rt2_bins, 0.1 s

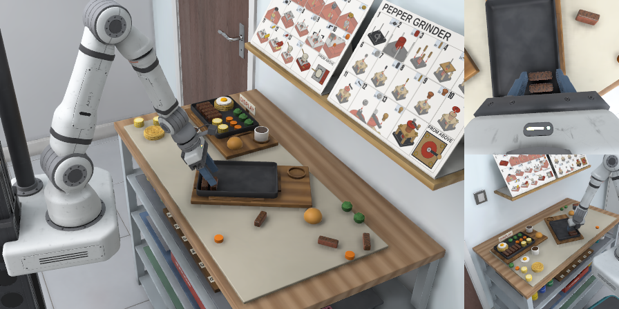R 472 82 930, 48 -14 -87, -29 -96 0, 59. Base. Camera 180 -1333 1968, 20 81 -55, 97 -24 0

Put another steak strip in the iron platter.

0 131 122 135 130 132 124 112 128 128 128
